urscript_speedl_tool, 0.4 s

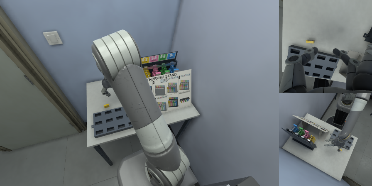R -196 676 597, -3 99 14, 87 -4 49, 48, tips 0 -36 176, 30 125 157, 0 35 178, -30 124 157. Base. Head -23 49. Camera 819, 0 75 66, 100 0 0

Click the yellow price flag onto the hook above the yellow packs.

speedl(in_tool([-0.008, -0.175, 0.129, 0.04, -0.07, 0.06]), a=5)
rq_move(174)
set_thumb([0.000, 0.000, 0.000])
set_index([0.000, 0.000, 0.000])
set_middle([0.000, 0.000, 0.000])
set_ring([0.000, 0.000, 0.000])
set_base([0.000, 0.000, 0.000])
set_head([0.00, 0.00])
